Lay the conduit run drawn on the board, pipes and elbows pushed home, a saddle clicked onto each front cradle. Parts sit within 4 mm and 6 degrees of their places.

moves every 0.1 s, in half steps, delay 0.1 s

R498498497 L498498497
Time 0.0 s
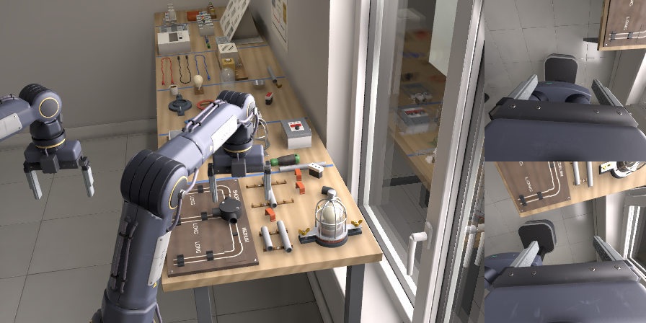C531 R486690519500600500600500500110e453629448 L386680515500600500600500500110e331628459

B501501498
B504504493
R497498500 L497500500 B508509485
L496500501 B513513478
B517517471
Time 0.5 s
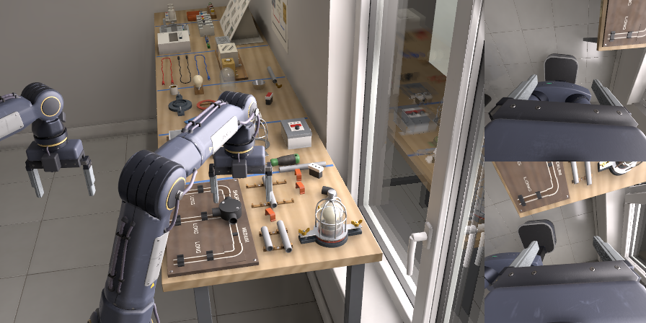C531 R487690517500600500600500496110e451629448 L386680518500600500600500496110e329628465

B521521464
B525525457
B529528451
B533531445
B535533441
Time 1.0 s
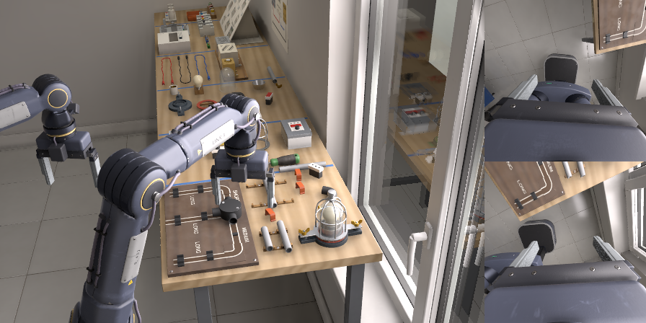C531 R488690513500600500598500479110e441629450 L389680530500600500598500479110e324628487

B538537434
B541539430
B543540428
B547543422
B547543421
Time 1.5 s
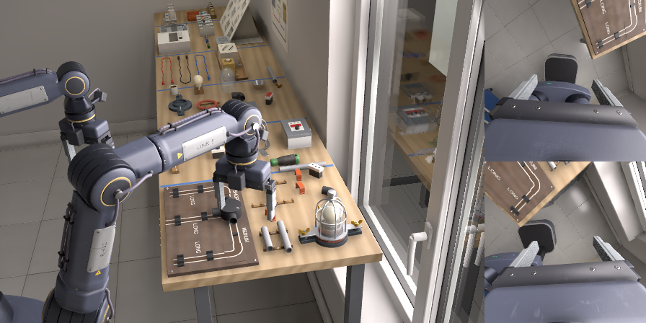C531 R488690503500600500587500451110e426629457 L399680549500600500587500451110e324628524

B549545419
B550546417
B550545417
B551546416
B549545418
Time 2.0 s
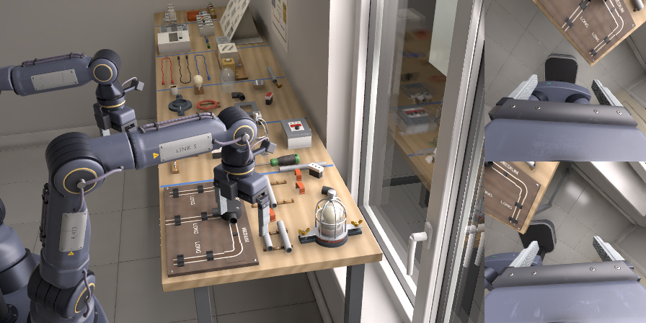C531 R486690495500600500570500429110e413629469 L414680564500600500570500429110e336628564

B549545418
B547544421
B547543422
B545541425
B541538431
